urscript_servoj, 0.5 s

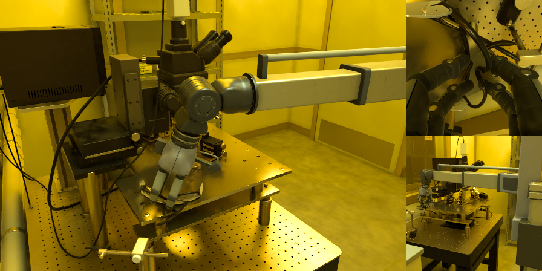R joints -77 214 226 -9 -72 -62, 311 961 1014, 22 26 -94, -77 64 0, 7, tips 18 -12 146, 18 11 147, -18 13 147, -18 -9 147. Torso joints 915. Camera -242 1179 1406, 80 -46 -38, -51 -86 -1
servoj([-1.3431, 0.214, 0.226, -0.1610, -1.2603, -1.0833])
rq_move(241)
set_thumb([0.018, -0.012, 0.146])
set_index([0.018, 0.011, 0.147])
set_middle([-0.018, 0.013, 0.147])
set_ring([-0.018, -0.009, 0.147])
set_torso([0.915])

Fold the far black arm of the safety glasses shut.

servoj([-1.3338, 0.217, 0.229, -0.1376, -1.2507, -1.1572])
rq_move(255)
set_thumb([0.018, -0.009, 0.145])
set_index([0.018, 0.004, 0.145])
set_middle([-0.018, 0.006, 0.144])
set_ring([-0.018, -0.002, 0.145])
